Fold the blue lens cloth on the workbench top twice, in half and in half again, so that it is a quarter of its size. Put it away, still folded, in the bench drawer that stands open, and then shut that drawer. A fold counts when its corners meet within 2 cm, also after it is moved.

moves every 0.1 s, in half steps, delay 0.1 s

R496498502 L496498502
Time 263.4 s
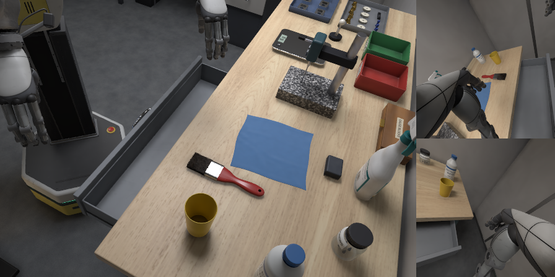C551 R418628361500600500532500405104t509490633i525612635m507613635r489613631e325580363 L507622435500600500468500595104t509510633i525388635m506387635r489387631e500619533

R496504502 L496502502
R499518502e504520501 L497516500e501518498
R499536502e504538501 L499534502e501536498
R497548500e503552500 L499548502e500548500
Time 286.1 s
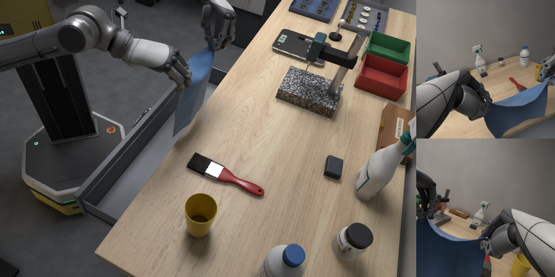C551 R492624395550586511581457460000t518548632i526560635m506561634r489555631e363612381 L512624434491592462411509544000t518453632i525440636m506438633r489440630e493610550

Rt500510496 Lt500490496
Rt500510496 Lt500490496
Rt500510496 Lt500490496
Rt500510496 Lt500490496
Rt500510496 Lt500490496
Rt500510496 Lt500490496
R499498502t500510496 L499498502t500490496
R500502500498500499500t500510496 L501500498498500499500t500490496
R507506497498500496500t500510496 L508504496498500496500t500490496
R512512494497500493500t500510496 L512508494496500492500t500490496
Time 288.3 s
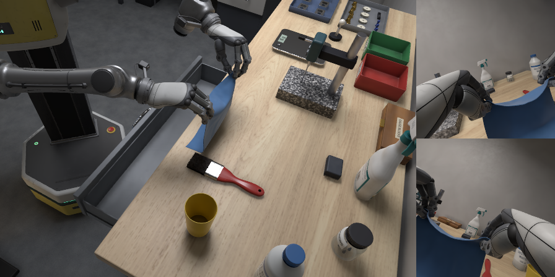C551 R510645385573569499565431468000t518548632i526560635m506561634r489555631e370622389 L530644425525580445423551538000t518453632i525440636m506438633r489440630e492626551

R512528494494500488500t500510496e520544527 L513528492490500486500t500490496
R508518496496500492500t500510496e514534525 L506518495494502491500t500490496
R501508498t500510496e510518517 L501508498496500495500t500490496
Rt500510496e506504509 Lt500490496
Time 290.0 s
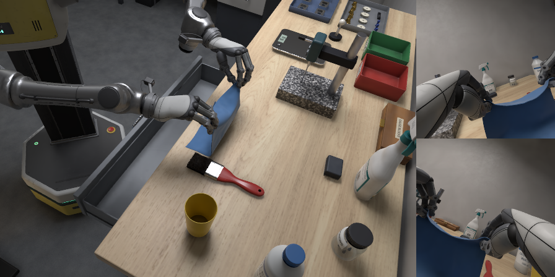C551 R513650384577564497561426471000t518548632i526560635m506561634r489555631e372629392 L533648424531575442427558536000t518453632i525440636m506438633r489440630e491635550

R496520502500500497500t500510496 L497522500501502498500t500490496
R496530502t500510496 L497532500t500490496
R496538502500500500500t500510496 L494540501t500490496
R495540504503502502500t500510496 L492544501t500490496e490540498
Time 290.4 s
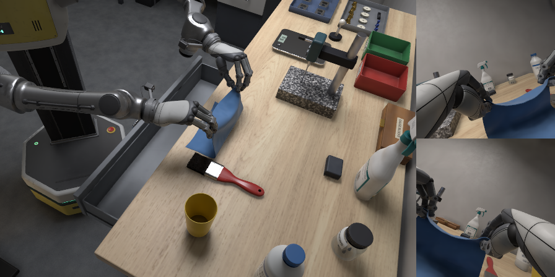C551 R513656384577563497560425471000t518548632i526560635m506561634r489555631e372633393 L533654424531575442428559537000t518453632i525440636m506438633r489440630e490639550

R493540503502502504500t500510496 L488544504t500490496e487538501
R492538501504500505500t500510496 L485542507t500490496e484538501
R489532505504500508500t500510496 L483536507t500490496e483536503
R485526507504500508500t500510496 L479534509t500490496e482534505
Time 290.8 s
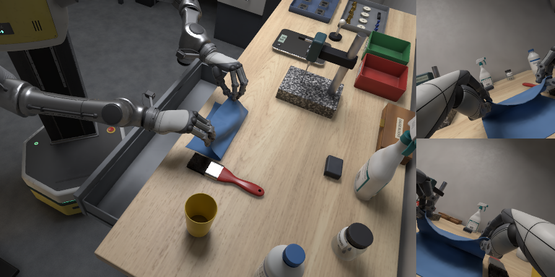C551 R512664384575566498562428469000t518548632i526560635m506561634r489555631e372637395 L531663424531575442428559537000t518453632i525440636m506438633r489440630e487646550

R481524509504500508500t500510496 L476528510t500490496e483528507
R479520509504500508500t500510496 L478524511t500490496e483524507
R479514509504500508500t500510496 L480520511t500490496e485520507
R481510509503498507500t500510496e497482490 L481516509t500490496e487518505
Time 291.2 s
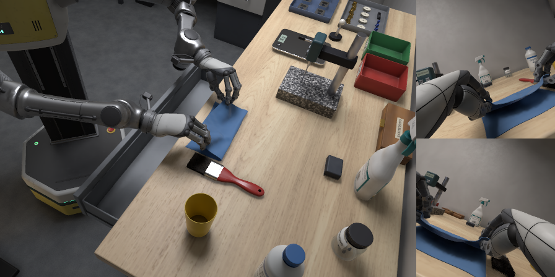C551 R509669385572570500566433466000t518548632i526560635m506561634r489555631e371637393 L527669426532575442428559536000t518453632i525440636m506438633r489440630e483653552

R485506507501500506500t500510496e500482493 L485510507t500490496e490512503
R490502508502500504500t500510496e502486497 L490504503t500490496e494506501
R494502505t500510496 Lt500490496e500504500
Rt500510496 Lt500490496
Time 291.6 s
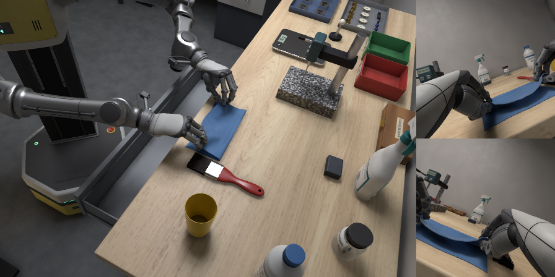C551 R507671386569572501568435465000t518548632i526560635m506561634r489555631e369636391 L525671427531575442428559537000t518453632i525440636m506438633r489440630e481655553

Rt500510496 Lt500490496
Rt500510496 Lt500490496
Rt500510496 Lt500490496
Rt500510496 Lt500490496
Rt500505498i498494498m500500499r500503500 L498498503t500494497i499507497m500499500r500498500
R495496504t498493501i499503499m500507500r500510501 L496498502t498506500i500497499m500493501r500492501
Rt497481502i499512500m500512501r500518501 L495496504498500499500t497518502i500487500m500489502r500488501
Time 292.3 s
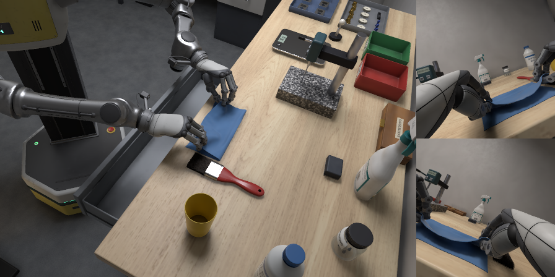C551 R507671386569572501568436466000t518548632i525560635m506561634r489556631e369636391 L525672427531575442428558537000t518453632i525440635m506437633r489439630e481655553

R492496504t496479502i500514500m500512501r500515500 L493496503t496520502i500485500m500489501r500488501
R489496505m500508501r500511500 L492496504t497516502m500494501r500492500
R489496505 L490496503t499507500i500495500
R488494506 L489494505t500502500
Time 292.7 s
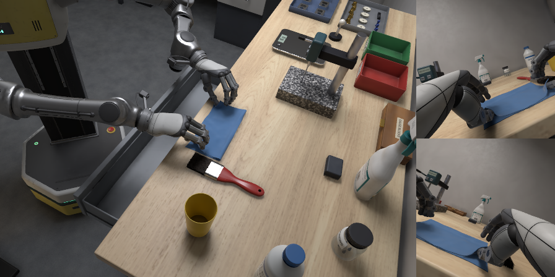C551 R506671387569572501568436465030t515528634i525574635m506574635r489574631e368637390 L524671427532575441428559536031t515473634i525426635m506426635r489426631e480656554

R487494505497498500500 L488494506
R484492508 L487492508500498500500
R481490509502500501500 L483490507e503490507
R478488511503500502500e489486485 L479488509500500503500e504484508
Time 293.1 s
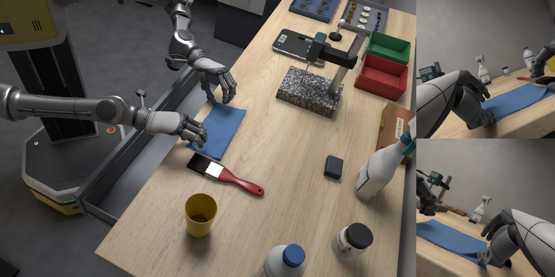C551 R504670388569573501569435467032t515527634i525575635m506575635r489575631e366637388 L522671428532575441428559536032t515473634i525425635m506426635r489425631e479656555

R475484512502500504500e489470480 L476486513502500504500
R475482514501500506500e491466481 L474484513502500504500
R475482514502500504500e490474483 L476484513502500504500
R482486512502500504500e492484490 L481486509502500504500
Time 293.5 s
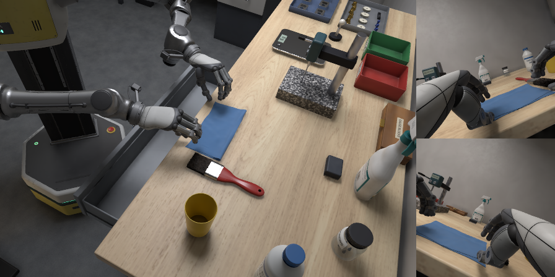C551 R500668390567574502570438465032t515527634i525575635m506575635r489575631e363634384 L518668430530576442426557536032t515473634i525425635m506426635r489425631e479652557

R485490507e497488493 L487488505
Re501490498 L492494504502500501500
hold
hold
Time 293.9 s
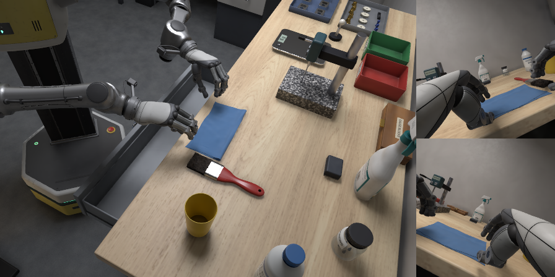C551 R497666391566575502571439465032t515527634i525575635m506575635r489575631e361632382 L515667432529577443425555537032t515473634i525425635m506426635r489425631e480649558

hold
R496496502 L497496500
R496488502e503490502 L497488500e502490497
R496476502e505476503 L497474500e501478498
R496462502e505462503 L497462500e501464498
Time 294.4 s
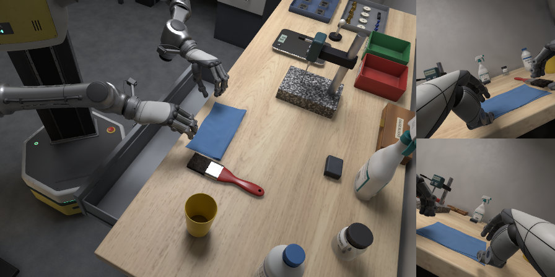C551 R497665391566575503571439465032t515527634i525575635m506575635r489575631e361630382 L515665432529577443425555537032t515473634i525425635m506426635r489425631e480647558

R496450502e505452503 L496450502e501456498
R497440500e506444502 L496442502e504448498
R499438502e506442502 L497440500e506446499
R497446500e506448502 L499446502e504450498
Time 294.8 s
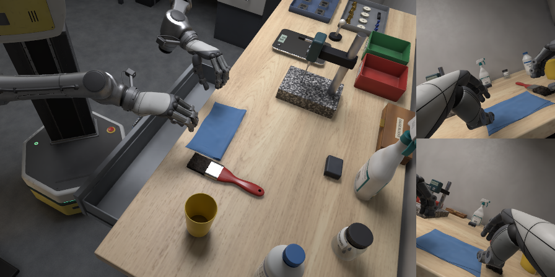C551 R497656391566575503571439465032t515527634i525575635m506575635r489575631e361622382 L515657432529577443425555537032t515473634i525425635m506426635r489425631e480640558

R496454502e505452503 L499452502e501456498
R496456502e505454503 L499454502e501456498
R496454502e505454503 L497454500e501458498
R497454500e505456503 L497454500e501458498
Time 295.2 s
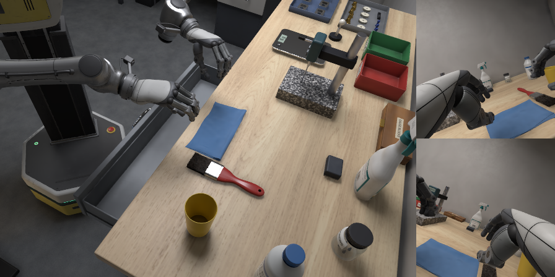C551 R497646391566575503571439465032t515527634i525575635m506575635r489575631e361612382 L515647432529577443425555537032t515473634i525425635m506426635r489425631e481630558

R497454500e505454503 L496454502e501458498
R498456503e505456503 L496456502e501458498
R496454502e505456503 L497454500e501458498
R496454502e505454503 L499452502e501456498
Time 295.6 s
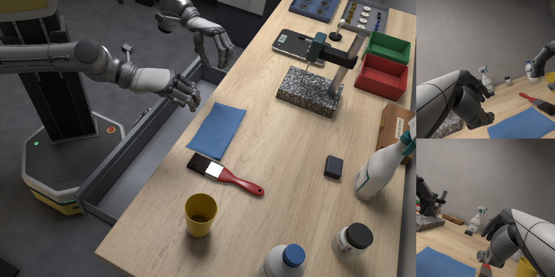C551 R497636391566575503571439465032t515527634i525575635m506575635r489575631e361601382 L515637432529577443425555537032t515473634i525425635m506426635r489425631e481619558

R496456502e505456503 L499456502e498458499
R496468502e505464506 L496468502e496466499
R496482502e504478505 L496482502
Re507492505
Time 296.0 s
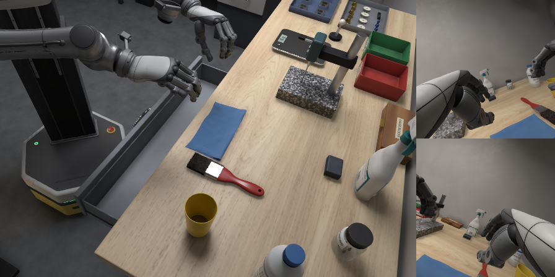C551 R497629391566575503571439465032t515527634i525575635m506575635r489575631e361595382 L515630432529577443425555537032t515473634i525425635m506426635r489425631e480612558

hold
hold
hold
hold
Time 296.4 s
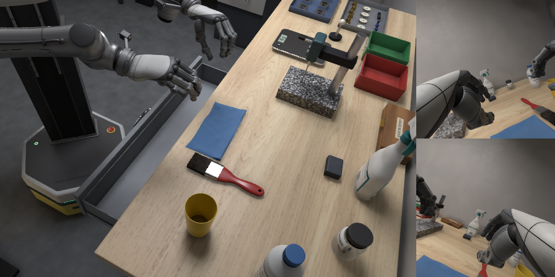C551 R497629391566575503571439465032t515527634i525575635m506575635r489575631e361595382 L515629432529577443425555537032t515473634i525425635m506426635r489425631e480612558

R492494501500500503500 L495500497502504501500
R484492498499500504500 L496504492506506502500
R473488496497502508500 L494510484512512501500
R462488495498504510500 L493516475516516502500
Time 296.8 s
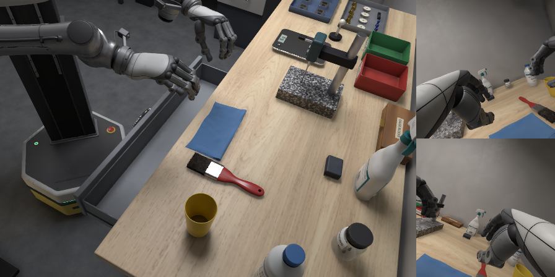C551 R495628390563577502573441465032t515527634i525575635m506575635r489575631e359592380 L515631430526580445426553542032t515473634i525425635m506426635r489425631e482609557

R452484495498506513500e481476479 L493522468522520503500
R447480495497506515500 L491526464525524503500
R446478494496506517500 L489528463527526504500
R444480492495506518500 L491526464527526504500
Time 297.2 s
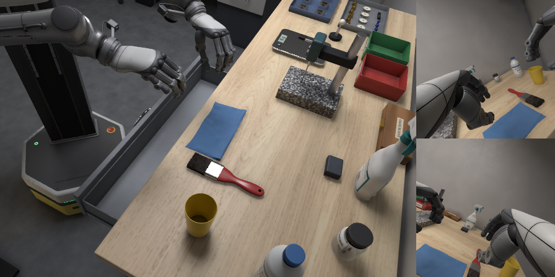C551 R486625389557582498576446463032t515527634i525575635m506575635r489575631e355589376 L514636424517587454432544559032t515473634i525425635m506426635r489425631e489599552

R444480492495506518500 L491526464527526504500
R444480492496506517500 L489528463525524503500
R444480492497506518500 L490528461525524503500
R444482492497506518500 L490528461527526504500
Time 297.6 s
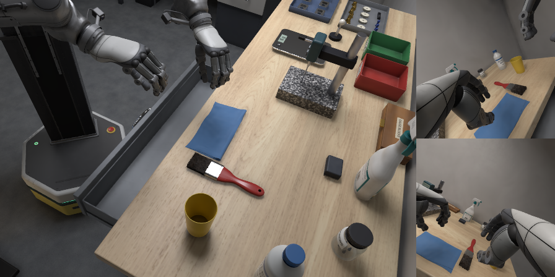C551 R475622387547588492580454461032t515527634i525575635m506575635r489575631e349580372 L512643416508595469444530577032t515473634i525425635m506426635r489425631e498583540

R446480494497508518500 L493530461527524504500
R449478493500510517500 L496534461524524504500
R450474494503514517500 L497540459521524505500
R453474497506518516500 L497546456520524507500
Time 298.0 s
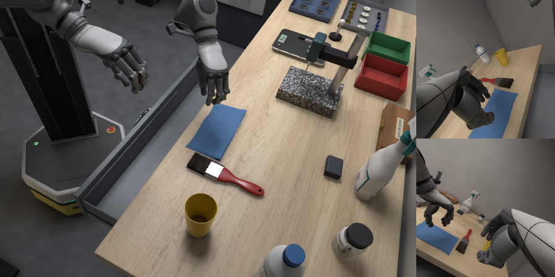C551 R464619385536593489582463456032t515527634i525575635m506575635r489575631e344571369 L511651409500599486458513590032t515473634i525425635m506426635r489425631e504574524

R455472498506520516500 L497550452518524505500
R456472496508522516500 L497552449518524505500
R459474496508520513500 L497550456517520504500
R463476496508518513500 L497546463513516502500
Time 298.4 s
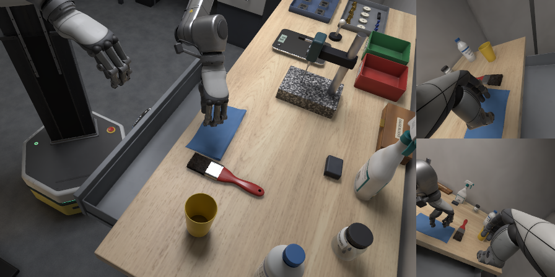C551 R455614384524596490578474443032t515527634i525575635m506575635r489575631e342563368 L511662399494600500473499596032t515473634i525425635m506426635r489425631e507583511

R471480499506514509500 L496540478509510501500
R479484502505510506500 L498534489504506501500
R484490501504506505500 L498528499
R490492500502504504500 L497522500
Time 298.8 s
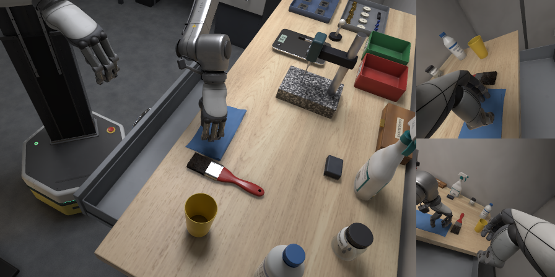C551 R450611383518598492574481435032t515527634i525575635m506575635r489575631e341559369 L511671395493600506480493598032t515473634i525425635m506426635r489425631e508590502

R493496500 L499514502
R494496501502502501500 L497508500
hold
L496500502
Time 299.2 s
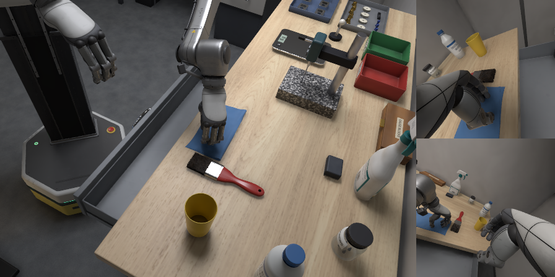C551 R449610383516598493573483434032t515527634i525575635m506575635r489575631e341558369 L511674395493600506480493598032t515473634i525425635m506426635r489425631e507593501

R496498502
hold
hold
L497500500
hold
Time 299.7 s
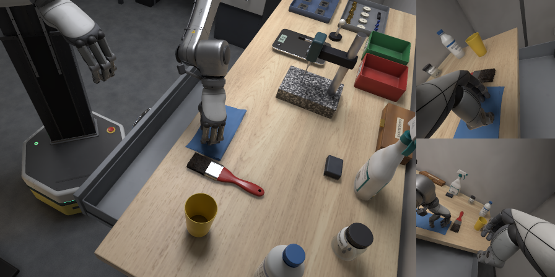C551 R449610383516598493573483434032t515527634i525575635m506575635r489575631e341558369 L511674395493600506480493598032t515473634i525425635m506426635r489425631e507593501

L496502502
hold
L496502502
hold
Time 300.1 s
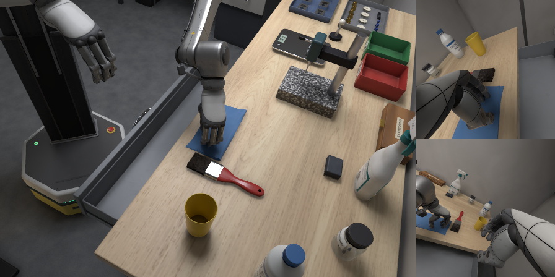C551 R449610383516598493573483434032t515527634i525575635m506575635r489575631e341558369 L511675395493600506480493598032t515473634i525425635m506426635r489425631e507594501

L497502500
hold
L498502503
hold
Lm501498500
Lm501498501
hold
L496502502
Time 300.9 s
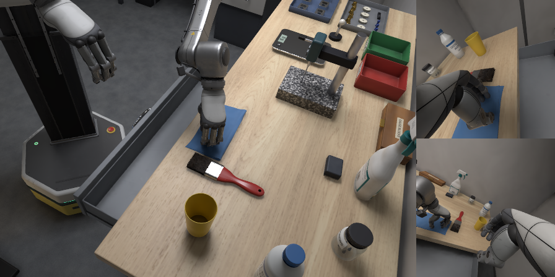C551 R449610383516598493573483434032t515527634i525575635m506575635r489575631e341558369 L511675395493600505480493598032t515473634i525425635m507426635r489425631e507594501

L496504502m500498501
hold
Li500500501
Lm500498502
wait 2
Lm500497501
hold
Li500499500
L498506503m499496502
L503506500502494501500
L510506497502488501500i500498500
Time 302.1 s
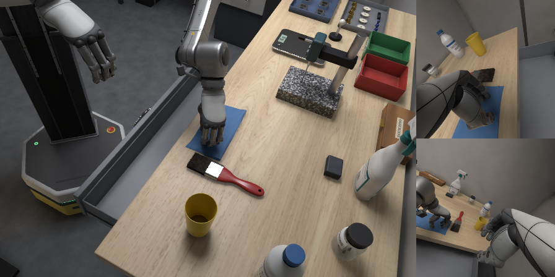C551 R449610383516598493573483434032t515527634i525575635m506575635r489575631e341558369 L511675395493600505479494598031t515473634i525426636m506426635r489425631e507594501

L520506492503474500500
L531506487503464500500m500495502
L540506484503452500500i501499500
L549506486503446500500
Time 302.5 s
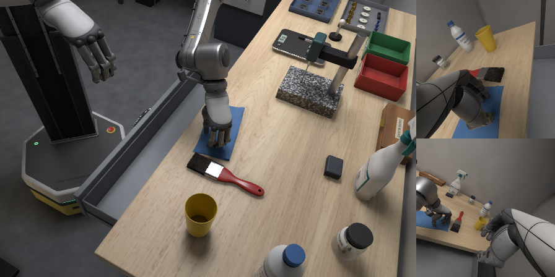C551 R449610383516598493573483434032t515527634i525575635m506575635r489575631e341558369 L517675392492600504457493590031t515473634i525426635m506427635r489425631e506599499

L551506490503442500500m501494502
L553506494501442498500i500498500
L554506499501440498500m500493502
L555506505501440498500
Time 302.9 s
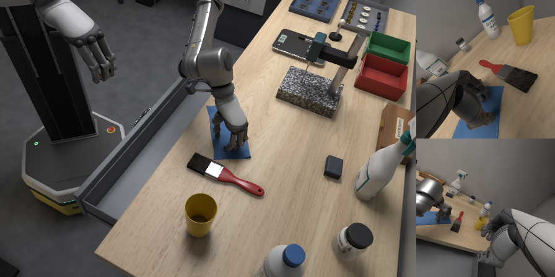C551 R449610383516598493573483434032t515527634i525575635m506575635r489575631e341558369 L526675390491600501428493570031t515473634i525426635m507427635r489425631e505604495

L554506511500442500500m500493502
L553506518502442501500e493518468
L552506524503440500500
L548506529503440500500m500494503
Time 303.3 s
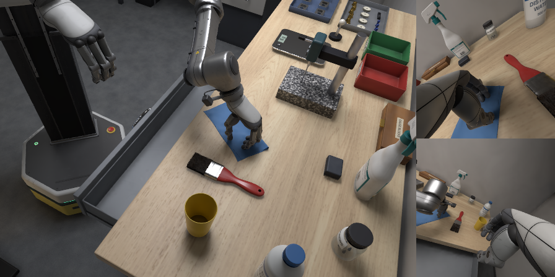C551 R449610383516598493573483434032t515527634i525575635m506575635r489575631e341558369 L537675392491600498407492536033t515473634i525425635m507425635r489425631e504609491

L546506532501442498500
L542506537503444500500i499500500m499494503
L535504534503452500500
L525500530502462501500i499500501
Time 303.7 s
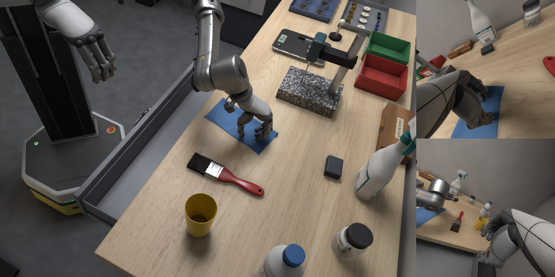C551 R449610383516598493573483434032t515527634i525575635m506575635r489575631e341558369 L547675397493600495400493497032t515473634i525425635m507425635r489425631e502611487

L513492524500478500500
L501482520i500501500
L483470520500506500500e509478521
L469460523500516500500m500502499
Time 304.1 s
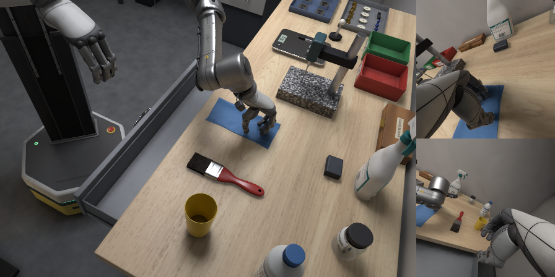C551 R449610383516598493573483434032t515527634i525575635m506575635r489575631e341558369 L549672402494600494401493485035t515473634i524426635m506419638r489425631e503610489

L453460533502526501500i501500500m500505498
L441466539502532501500m501505498
L436472543500536500500
L433480543500538500500m500502499
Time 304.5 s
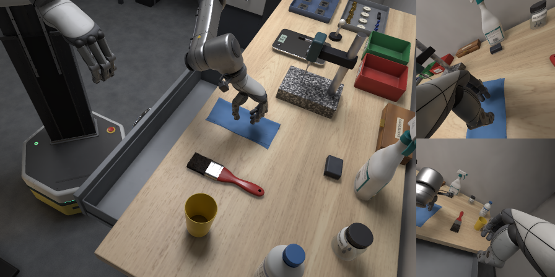C551 R449610383516598493573483434032t515527634i525575635m506575635r489575631e341558369 L540666408493600496400493503033t515473634i525426635m506424636r489425631e505604498

L433486543500540503500
L431492542500540503500e502450560
L439494538500538503500e501448547
L448496532499534502500
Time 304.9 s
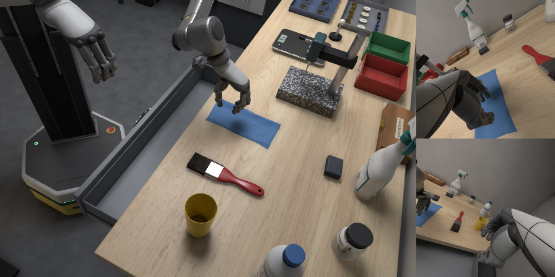C551 R449610383516598493573483434032t515527634i525575635m506575635r489575631e341558369 L525664417492600498406493533032t515473634i525426635m506425635r489425631e506591515

L461496524499524502500
L474498516500516503500
L485498507
L493498503
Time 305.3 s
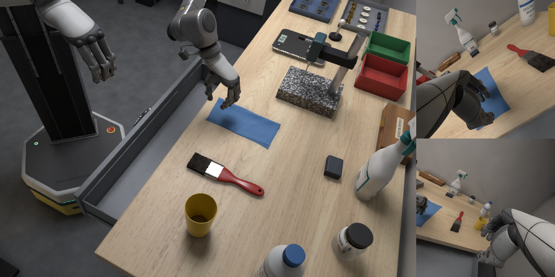C551 R449610383516598493573483434032t515527634i525575635m506575635r489575631e341558369 L520664420491600499411492544032t515473634i525426635m506425635r489425631e505587519

L497498500500500500500
hold
hold
L498502503
L498510503498502499500
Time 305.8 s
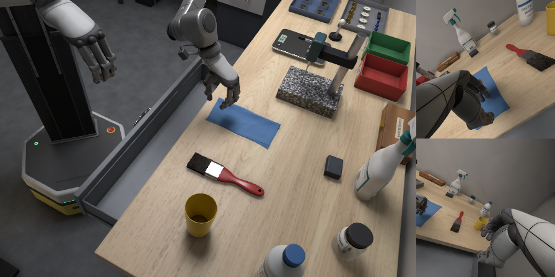C551 R449610383516598493573483434032t515527634i525575635m506575635r489575631e341558369 L519664420491600499411492545032t515473634i525426635m506425635r489425631e505586519

L498520506
L500526507498504499500
L498530506
L497530505498502499500
